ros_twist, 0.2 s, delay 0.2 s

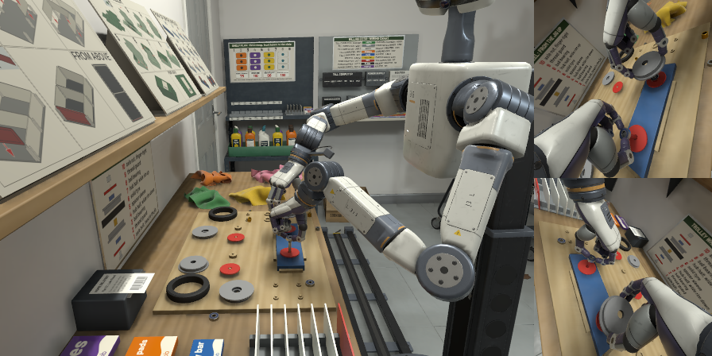R 469 -85 102, -1 0 -100, 82 58 0, 64, tips 15 7 124, 23 86 126, 7 87 125, -10 43 56, -22 42 51. L 478 69 71, 4 6 -100, -77 64 1, 8, tips 18 -30 107, 19 -61 108, 7 -45 63, -10 -43 56, -22 -42 51. Base. Camera 550 966 522, -2 -96 -29, -100 3 -2

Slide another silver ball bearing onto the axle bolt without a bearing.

right_twist: {linear: {x: 0.001, y: 0.006, z: -0.051}, angular: {x: -0.06, y: 0.06, z: 0.01}}
right_gripper: {position: 0.050}
right_thumb: {thumb_x: 0.000, thumb_y: 0.000, thumb_z: 0.000}
right_index: {index_x: 0.000, index_y: 0.000, index_z: 0.000}
right_middle: {middle_x: 0.000, middle_y: 0.000, middle_z: 0.000}
right_ring: {ring_x: 0.000, ring_y: 0.000, ring_z: 0.000}
right_little: {little_x: 0.000, little_y: 0.000, little_z: 0.000}
left_twist: {linear: {x: -0.002, y: 0.004, z: -0.055}, angular: {x: 0.00, y: 0.00, z: 0.00}}
left_gripper: {position: 0.000}
left_thumb: {thumb_x: 0.000, thumb_y: 0.000, thumb_z: 0.000}
left_index: {index_x: 0.000, index_y: 0.000, index_z: 0.000}
left_middle: {middle_x: 0.000, middle_y: 0.000, middle_z: 0.000}
left_ring: {ring_x: 0.000, ring_y: 0.000, ring_z: 0.000}
left_little: {little_x: 0.000, little_y: 0.000, little_z: 0.000}
cmd_vel: {linear: {x: 0.000, y: 0.000}, angular: {z: 0.00}}
